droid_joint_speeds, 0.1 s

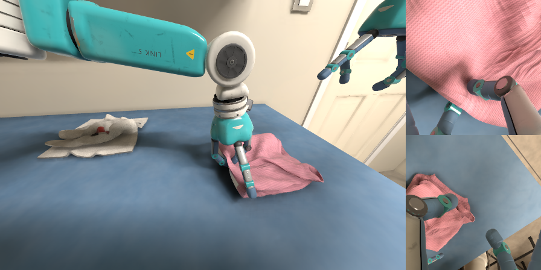R joints 95 70 -90 100 105 -80 -145, 475 -304 203, 0 0 -100, -98 -20 0, 46, tips 0 -30 123, 96 0 108, 0 29 123, -97 0 108. L joints 78 16 -81 84 -103 71 6, 412 -56 32, 3 -17 -99, 19 -97 17, 1, tips 0 0 119, 96 0 108, 0 -14 122, -96 0 108. Torso joints 439. Base. Head 3 32. Camera 167 4 254, 85 4 -52, 5 -100 0

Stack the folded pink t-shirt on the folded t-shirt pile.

[0.00, -0.01, 0.00, 0.00, 0.00, 0.00, 0.01, 0.63, 0.000, 0.000, 0.000, 0.000, 0.000, 0.000, 0.000, 0.000, 0.000, 0.000, 0.000, 0.000, 0.09, 0.10, 0.16, 0.12, 0.14, 0.03, -0.01, 1.00, 0.000, 0.000, 0.000, 0.000, 0.000, 0.000, 0.000, 0.000, 0.000, 0.000, 0.000, 0.000, 0.000, 0.000, 0.000, 0.00, 0.00, 0.00]
